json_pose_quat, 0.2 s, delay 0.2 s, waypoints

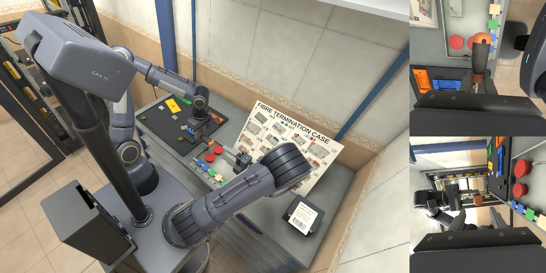R 380 -77 182, 1 100 -8, 0 -8 -100, 56. L 382 85 175, -1 1 -100, -100 -1 1, 26. Base. Camera -74 -364 902, 48 44 -76, 69 -72 2
{"right": {"position": [0.380, -0.077, 0.182], "rotation": [0.679, -0.734, 0.004, -0.001], "gripper": 0.056}, "left": {"position": [0.382, 0.085, 0.175], "rotation": [0.002, 0.709, -0.705, -0.008], "gripper": 0.026}, "base": [0.000, 0.000, 0.000]}

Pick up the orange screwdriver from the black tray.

{"right": {"position": [0.382, -0.033, 0.179], "rotation": [0.686, -0.728, 0.001, -0.001]}, "left": {"position": [0.381, 0.086, 0.174], "rotation": [0.002, 0.715, -0.699, -0.007], "gripper": 0.000}}
